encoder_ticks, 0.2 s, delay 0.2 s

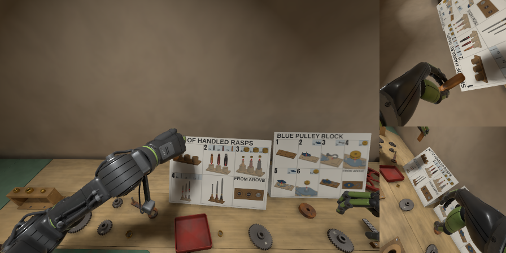R joints -20 38 67 127 93 -98 -29, 271 -421 255, 22 12 -97, 84 48 25, 48, tips 15 16 124, 24 78 125, 6 79 125, -10 41 65, -21 39 60. L joints 46 28 -45 135 15 -76 -23, 486 54 332, 88 16 -45, -25 95 -16, 16, tips 15 -31 124, 24 -63 126, 6 -61 126, -10 -43 56, -22 -41 51. Torso joints 470. Base. Camera 109 -3 657, 82 -1 -57, -2 -100 0
1821,2482,2809,3497,3111,931,1719,48,15,16,124,24,78,125,6,79,125,-10,41,65,-21,39,60,2571,2372,1531,3586,2222,1184,1787,16,15,-31,124,24,-63,126,6,-61,126,-10,-43,56,-22,-41,51,470,0,0,2048

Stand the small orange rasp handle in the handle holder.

1821,2482,2809,3497,3111,932,1719,48,15,16,124,24,78,125,6,79,125,-10,41,65,-21,39,59,2570,2250,1357,3551,1983,1234,1726,1,17,-47,119,22,-54,123,6,-52,122,-10,-43,55,-21,-41,51,470,0,0,2048
